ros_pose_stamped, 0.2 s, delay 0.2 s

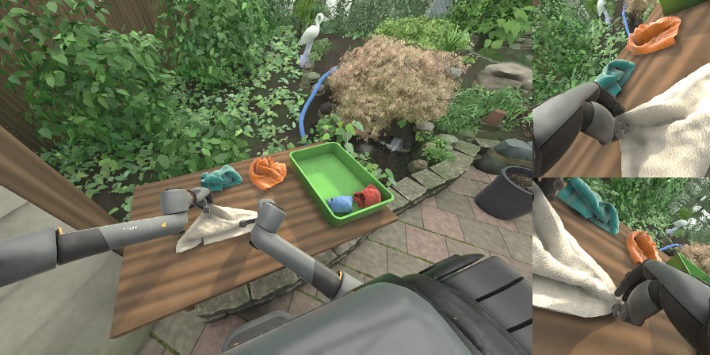R 489 -141 23, 3 0 -100, 97 -25 2, 13, tips 17 33 123, 25 63 124, 6 63 124, -14 62 121. L 599 67 51, 2 0 -100, -90 44 -2, 2, tips 18 -41 122, 25 -60 124, 6 -60 124, -13 -53 121. Base. Camera 126 -26 680, 64 -23 -73, -33 -94 0
right_pose: {position: {x: 0.4888, y: -0.1412, z: 0.0234}, orientation: {x: 0.792, y: 0.610, z: 0.011, w: 0.007}}
right_gripper: {position: 0.0135}
right_thumb: {thumb_x: 0.0168, thumb_y: 0.0327, thumb_z: 0.1229}
right_index: {index_x: 0.0249, index_y: 0.0626, index_z: 0.1242}
right_middle: {middle_x: 0.0056, middle_y: 0.0627, middle_z: 0.1241}
right_ring: {ring_x: -0.0139, ring_y: 0.0623, ring_z: 0.1211}
left_pose: {position: {x: 0.5988, y: 0.0673, z: 0.0514}, orientation: {x: -0.530, y: 0.848, z: -0.006, w: 0.006}}
left_gripper: {position: 0.0018}
left_thumb: {thumb_x: 0.0180, thumb_y: -0.0413, thumb_z: 0.1215}
left_index: {index_x: 0.0246, index_y: -0.0596, index_z: 0.1244}
left_middle: {middle_x: 0.0056, middle_y: -0.0597, middle_z: 0.1244}
left_ring: {ring_x: -0.0131, ring_y: -0.0534, ring_z: 0.1213}
base: {forward: 0.0000, left: 0.0000, turn_left: 0.000}

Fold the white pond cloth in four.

right_pose: {position: {x: 0.4879, y: -0.1404, z: 0.0335}, orientation: {x: 0.792, y: 0.610, z: 0.009, w: 0.005}}
right_gripper: {position: 0.0248}
right_thumb: {thumb_x: 0.0169, thumb_y: 0.0269, thumb_z: 0.1234}
right_index: {index_x: 0.0251, index_y: 0.0671, index_z: 0.1249}
right_middle: {middle_x: 0.0056, middle_y: 0.0670, middle_z: 0.1247}
right_ring: {ring_x: -0.0142, ring_y: 0.0674, ring_z: 0.1211}
left_pose: {position: {x: 0.5987, y: 0.0674, z: 0.0517}, orientation: {x: -0.529, y: 0.848, z: -0.007, w: 0.006}}
left_gripper: {position: 0.0000}
left_thumb: {thumb_x: 0.0200, thumb_y: -0.0602, thumb_z: 0.1134}
left_index: {index_x: 0.0236, index_y: -0.0448, index_z: 0.1187}
left_middle: {middle_x: 0.0056, middle_y: -0.0535, middle_z: 0.1217}
left_ring: {ring_x: -0.0133, ring_y: -0.0542, ring_z: 0.1213}
